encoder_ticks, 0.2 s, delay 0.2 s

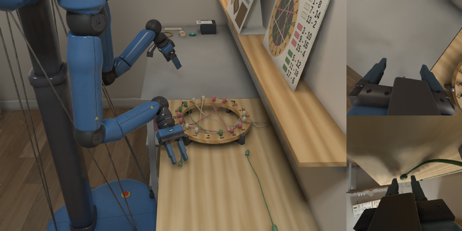R joints -40 -15 105 -51 -107 -77, 334 -220 785, 25 -76 -60, 95 31 0, 36. L joints 34 -10 134 4 -97 -11, 388 403 904, 42 20 -89, 37 -93 -3, 94. Torso joints 651. Base. Camera 215 -1175 1578, 9 84 -53, 99 -12 -2
1595,1874,3248,1467,827,1175,36,2435,1937,3576,2096,943,1919,94,651,0,0,2048

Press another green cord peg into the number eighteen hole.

1595,1876,3233,1470,835,1185,0,2435,1937,3576,2096,943,1919,94,651,0,0,2048
